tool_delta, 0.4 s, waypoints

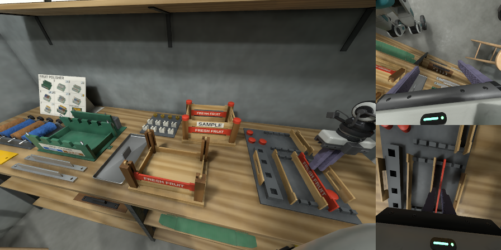R 528 442 308, -1 100 -1, 98 1 -20, 19. L -463 230 77, 0 100 0, -94 0 -34, 128. Base. Camera 527, 0 60 80, 100 0 0

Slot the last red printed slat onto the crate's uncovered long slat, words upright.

R501506500499500501500 L500500500 B500500500
